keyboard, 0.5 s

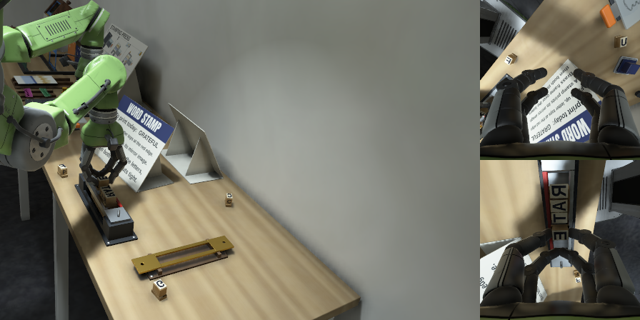R -252 518 875, 0 100 0, -83 0 -55, 19, tips 18 -17 146, 18 18 146, -18 4 146, -18 -7 146. L -364 449 1133, 0 100 -1, 14 1 99, 40, tips 18 28 146, 18 -28 146, -18 -28 147, -18 27 146. Base. Camera 600, 8 43 90, 98 -18 0

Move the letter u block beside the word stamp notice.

R> a1 w1 x15 L> a17 f29 w108 q14
